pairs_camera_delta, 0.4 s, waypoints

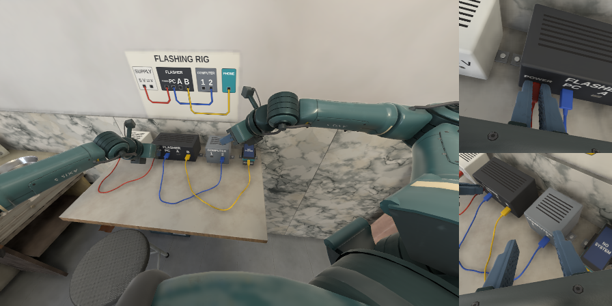R 1 -50 494, -53 19 83, 70 -45 55, 46. L -297 1 615, 8 10 99, 99 6 -8, 10. Base. Head -25 39. Camera 437, 0 -78 -63

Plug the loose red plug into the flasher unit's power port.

R: position x=+0 y=+0 z=+0 | L: position x=+0 y=+0 z=+0 rotation rx=-0.1 ry=+0.0 rz=+0.0 grip=+16 | base forward=+0 left=+0 turn_left=+0.0
